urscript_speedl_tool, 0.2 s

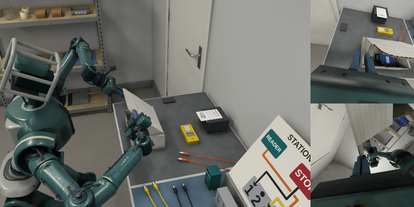R -93 728 979, -23 0 97, -68 72 -16, 2. L -151 770 1187, 75 65 12, 14 3 -99, 16. Base. Camera 1796, 0 57 82, 100 0 0

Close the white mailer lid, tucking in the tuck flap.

speedl(in_tool([-0.002, 0.033, -0.005, 0.02, 0.04, -0.66]), a=5) # right
rq_move(255) # right
speedl(in_tool([0.051, -0.046, -0.029, -0.27, -0.29, 0.59]), a=5) # left
rq_move(217) # left
set_base([0.000, 0.000, 0.00])
